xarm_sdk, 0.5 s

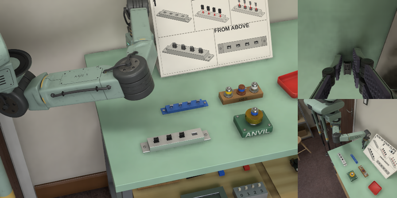R 682 106 18, 1 0 -100, 100 -7 1, 20. Base. Camera 86 -1140 1121, 33 66 -67, 88 -47 -3
arm.set_servo_cartesian([682.1, 105.8, 18.5, 179.7, 0.0, 86.2])
arm.set_gripper_position(140)
base.move(0.0, 0.0, 0.0)

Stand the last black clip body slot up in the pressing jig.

arm.set_servo_cartesian([682.5, 105.4, 31.0, 179.6, 0.0, 86.2])
arm.set_gripper_position(77)
base.move(0.1, 0.0, 0.0)
